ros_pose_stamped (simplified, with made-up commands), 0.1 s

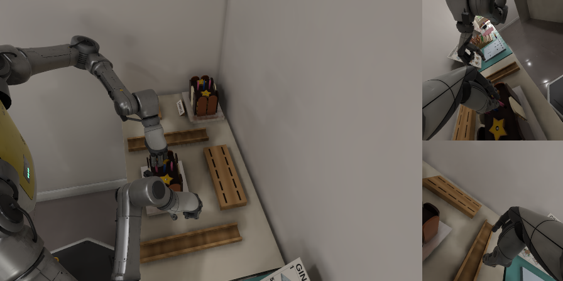R 509 -199 189, 0 0 -100, 98 -21 0, 38, tips 12 13 134, 16 88 135, 7 47 80, -11 43 71. L 487 43 190, 0 -4 -100, 1 100 -4, 0, tips 17 -42 135, 26 -57 136, 7 -56 135, -11 -45 65. Base. Camera 314 -623 1105, 34 56 -75, 90 -44 8
right_pose: {position: {x: 0.5087, y: -0.1986, z: 0.1888}, orientation: {x: 0.777, y: 0.630, z: 0.002, w: 0.000}}
right_gripper: {position: 0.0380}
right_thumb: {thumb_x: 0.0125, thumb_y: 0.0134, thumb_z: 0.1342}
right_index: {index_x: 0.0162, index_y: 0.0883, index_z: 0.1351}
right_middle: {middle_x: 0.0070, middle_y: 0.0470, middle_z: 0.0803}
right_ring: {ring_x: -0.0110, ring_y: 0.0435, ring_z: 0.0710}
left_pose: {position: {x: 0.4869, y: 0.0427, z: 0.1904}, orientation: {x: -0.006, y: -1.000, z: 0.018, w: 0.001}}
left_gripper: {position: 0.0000}
left_thumb: {thumb_x: 0.0172, thumb_y: -0.0425, thumb_z: 0.1347}
left_index: {index_x: 0.0258, index_y: -0.0574, index_z: 0.1355}
left_middle: {middle_x: 0.0069, middle_y: -0.0564, middle_z: 0.1349}
left_ring: {ring_x: -0.0106, ring_y: -0.0446, ring_z: 0.0646}
base: {forward: 0.0000, left: 0.0000, turn_left: 0.000}

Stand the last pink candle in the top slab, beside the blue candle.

right_pose: {position: {x: 0.5086, y: -0.1986, z: 0.1888}, orientation: {x: 0.777, y: 0.630, z: 0.001, w: 0.001}}
right_thumb: {thumb_x: 0.0127, thumb_y: 0.0133, thumb_z: 0.1342}
right_index: {index_x: 0.0163, index_y: 0.0888, index_z: 0.1351}
right_middle: {middle_x: 0.0062, middle_y: 0.0470, middle_z: 0.0798}
right_ring: {ring_x: -0.0110, ring_y: 0.0437, ring_z: 0.0711}
left_pose: {position: {x: 0.4864, y: 0.0416, z: 0.1891}, orientation: {x: -0.006, y: -1.000, z: 0.011, w: 0.006}}
left_thumb: {thumb_x: 0.0171, thumb_y: -0.0480, thumb_z: 0.1332}
left_index: {index_x: 0.0248, index_y: -0.0538, index_z: 0.1343}
left_middle: {middle_x: 0.0068, middle_y: -0.0542, middle_z: 0.1339}
left_ring: {ring_x: -0.0106, ring_y: -0.0446, ring_z: 0.0645}
base: {forward: -0.0001, left: -0.0001, turn_left: 0.000}
